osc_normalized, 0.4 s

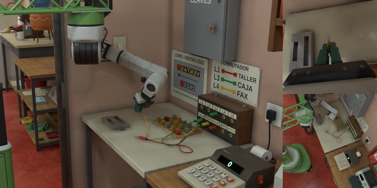R 693 186 69, 4 67 -74, 100 -5 1, 13. Base. Camera -307 -1335 664, 54 80 -27, 83 -56 0

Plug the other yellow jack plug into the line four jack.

[0.111, -0.411, 0.165, -0.011, -0.002, -0.426, 1.00, 0.000, 0.000, 0.000]
